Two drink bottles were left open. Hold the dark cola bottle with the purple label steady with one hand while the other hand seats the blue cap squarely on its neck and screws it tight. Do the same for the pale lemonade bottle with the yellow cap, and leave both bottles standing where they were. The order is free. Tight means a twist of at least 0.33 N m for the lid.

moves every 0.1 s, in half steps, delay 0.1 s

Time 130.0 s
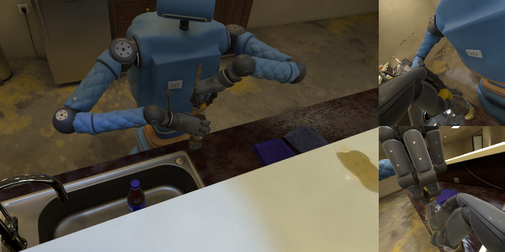C546 R528697451541559570586499450050t518512624i526577624m506579624r485575621e411682424 L529673450499600500600501499020t525472623i526431625m506439623r486457556e615649483

Ri501486498r499497500 Lt491473489i499519494
Rt500521497i500490499m500495500r499498500 L500498506500494498500t494480494i499514497m500505498
Rt500506500i500497500m500499500r500499500 L498498506500460498500t499494498i500504499m500502499
R500496500t500499500i500501500m500501500r500501500 L498498506500430498500t502500500i500499500m500499500e527456531
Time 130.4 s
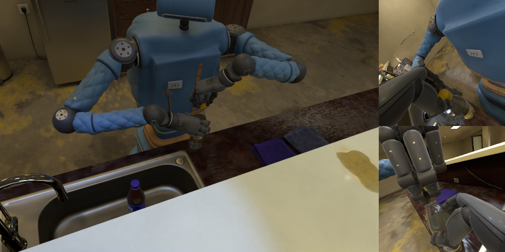C546 R528697451541559569586499449050t518512624i526577624m506579624r485575621e411682424 L529673450499600500600501501021t523472623i526431625m506438623r486457556e615649483

Rt500499500i500502500m500501500r500501500 L500498506500444498500t502501500i500499500
R500496500500498502500t501500500i500502500m500502500r500502500 L500496504t502501500i500498500m500499500
R500496498t501500500i500502500m500502500r500502500 L500490502500496500500t502501500i500498500m500499500
R500496498t501497500i501507500m500506500r499507500 L500482502t500505500i501494500m500493500r500501502
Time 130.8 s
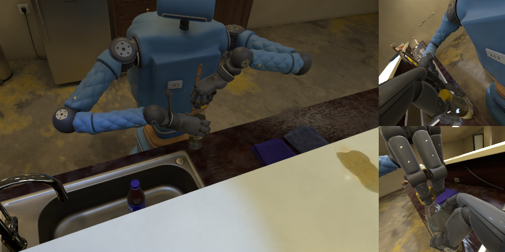C546 R528697450540559570587500450057t517507624i527579624m506581624r485577621e411681424 L528673451500600501593500536026t523475624i526429625m506435624r486457556e619643488

R498492498t501492499i501512500m500512500r499515500 L500468504t496512499i501490499m500485500r500501505
R496488496t500485499i501516500m500516500r499516500 L500454504t494516500i501486500m500478500r500500506
R492482490i501514501m500517501r498518500 L500444504i501491500m500485501r500501505
R488472482t499491500i501508501m500510500r499512500 L500440504t497506500m500493500r500501505e488466498
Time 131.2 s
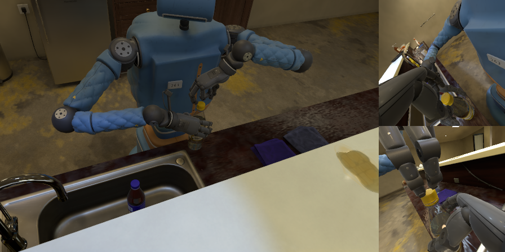C546 R528695449540559570587500451082t517496623i528594625m506596624r483593621e411680424 L528665451500600501593500536054t520488624i527416625m506417624r487458561e619640488

R485456476i500503500 L500450504t498502500m500500501r500501504e494472502
R483440472i500502499 L502470508m500501500r500501503e496484502
R483430472i500503499 L506482516
R485422474 L511484524
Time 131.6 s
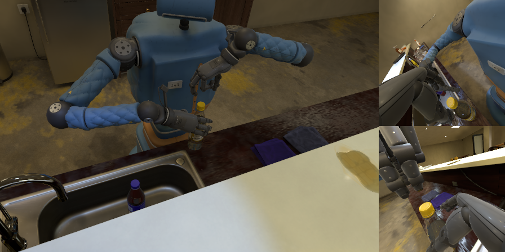C546 R524685443540559570587500450093t517491623i528598626m506603624r482602622e408675423 L529656452500600501593500536061t517492624i527415625m506415625r487460566e617634488

R483434474 L513488532
R479452470 L515494538
R471460469 L515496540
R461460471 L515494540
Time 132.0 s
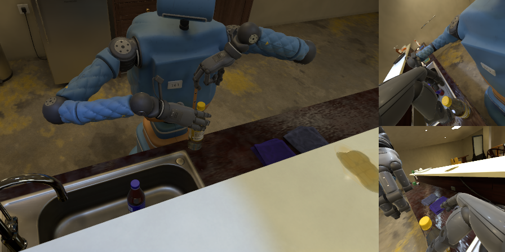C546 R520672436540559570587500451095t517491623i529601625m506603624r482603622e406669423 L532655459500600500593500536061t517492624i527415625m506415624r487460566e620633492

R448464491 L515494538
R438472515 L515494538
R435480532 L513494538
R435484538 L513494536
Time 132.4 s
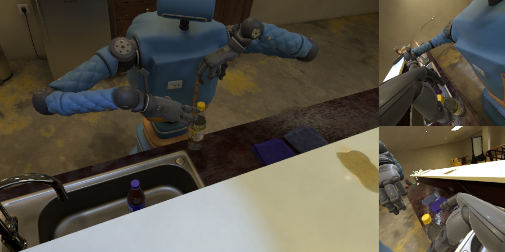C546 R509666434540559570587500450095t517491623i529601625m506603624r482603622e397665428 L535654465500600500593500536061t517492624i527415625m506415624r487460566e625633497

R449488531 L511496528
R466492521 L508498518
R482496510 L506498510
hold
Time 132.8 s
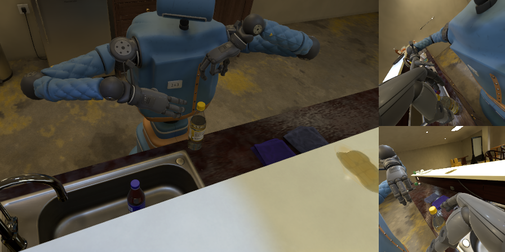C546 R497664441540559570587500450095t517491623i529601625m506603624r482603622e386659439 L537653471500600500593500536061t517492624i527415625m506415624r487460566e627633501

R500498504
hold
hold
hold
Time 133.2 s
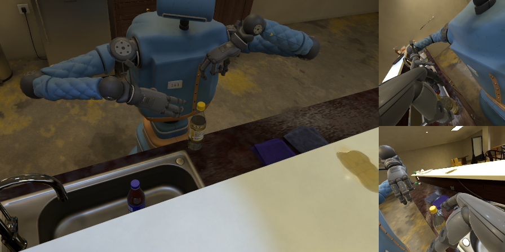C546 R497664441540559570587500451095t517491623i529601625m506603624r482603622e385658439 L537653472500600501593500536061t517492624i527415625m506415624r487460566e628633502

hold
hold
hold
hold
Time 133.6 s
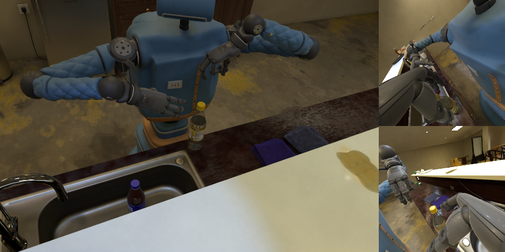C546 R497664441540559570587500451095t517491623i529601625m506603624r482603622e385658439 L537653472500600501593500536061t517492624i527415625m506415624r487460566e628633501

hold
hold
hold
hold
